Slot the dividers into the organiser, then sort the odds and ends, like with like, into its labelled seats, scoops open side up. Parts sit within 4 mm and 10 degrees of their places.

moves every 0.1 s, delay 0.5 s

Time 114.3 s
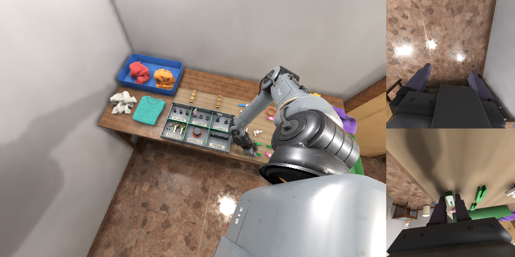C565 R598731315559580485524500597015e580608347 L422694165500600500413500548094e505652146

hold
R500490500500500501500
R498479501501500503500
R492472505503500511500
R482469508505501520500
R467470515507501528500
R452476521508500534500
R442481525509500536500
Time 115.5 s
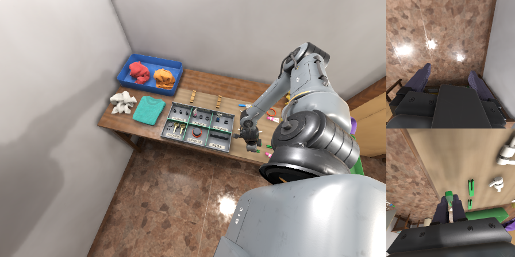C565 R587715320528596493525500597015e596579350 L422694165500600500413500548094e505652146

R444490526510500536500
R453494522509500534500
R464500517508499529500e486548499
R478508508505499519500
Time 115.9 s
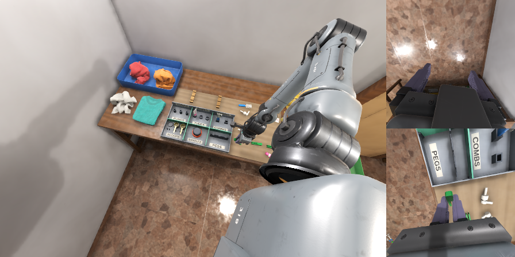C565 R561708331475597506525501597015e599571348 L422694165500600500413500548094e505652146

R489512503503500509500
R498510500
hold
hold
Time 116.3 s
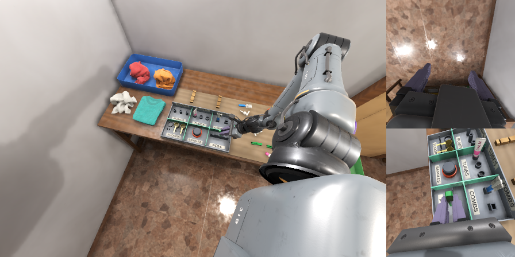C565 R538705342431570517525501597015e595587348 L422694165500600500413500548094e505652146

hold
R501500500
R501501500
R501505501
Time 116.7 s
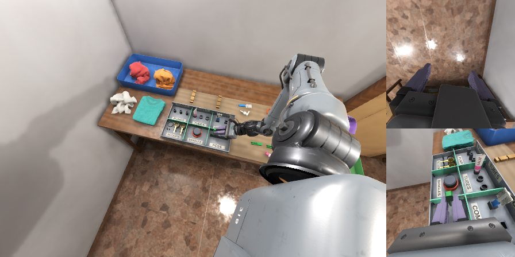C565 R534709343423560520525500597015e593595347 L422694164500600500413500548094e505652146

R500509500
R500511499
R500511500
R500511500
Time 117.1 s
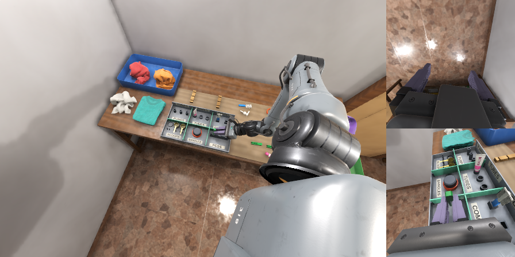C565 R534709343423561520525500597015e593595347 L422694165500600500413500548094e505652146

R500511500
R500512500
R500512500
R500509500
